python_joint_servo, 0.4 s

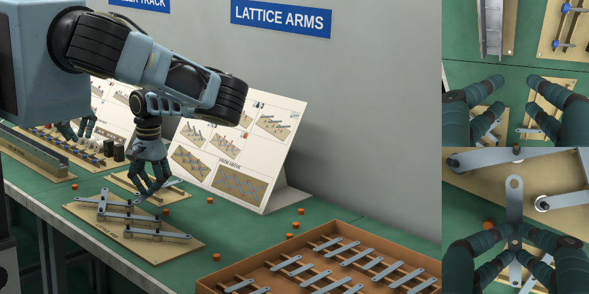R joints 63 14 -99 98 61 -79 -26, 346 24 63, 1 1 -100, -42 91 1, 1, tips 18 -9 129, 19 8 129, -19 8 129, -19 -9 129. L joints 76 93 -103 127 -100 63 39, 328 335 131, 2 -14 -99, 100 9 0, 23, tips 19 20 131, 19 -20 131, -19 -20 132, -19 20 131. Torso joints 791. Base. Camera -491 -1167 662, 63 70 -32, 74 -67 1
right.servo_j([1.101, 0.251, -1.722, 1.717, 1.066, -1.376, -0.452])
right.gripper.move(0.001)
right.move_thumb(0.018, -0.009, 0.129)
right.move_index(0.019, 0.008, 0.129)
right.move_middle(-0.019, 0.008, 0.129)
right.move_ring(-0.019, -0.009, 0.129)
left.servo_j([1.332, 1.620, -1.801, 2.214, -1.744, 1.097, 0.687])
left.gripper.move(0.023)
left.move_thumb(0.019, 0.020, 0.131)
left.move_index(0.019, -0.020, 0.131)
left.move_middle(-0.019, -0.020, 0.132)
left.move_ring(-0.019, 0.020, 0.131)
torso.move(0.791)
base.move(0.000, 0.000, 0.000)

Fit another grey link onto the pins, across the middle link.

right.servo_j([1.128, 0.348, -1.810, 1.985, 1.026, -1.400, -0.603])
right.gripper.move(0.000)
right.move_thumb(0.018, 0.005, 0.122)
right.move_index(0.019, -0.015, 0.115)
right.move_middle(-0.019, -0.015, 0.115)
right.move_ring(-0.019, 0.015, 0.114)
left.move_middle(-0.019, -0.021, 0.131)
left.move_ring(-0.019, 0.021, 0.131)
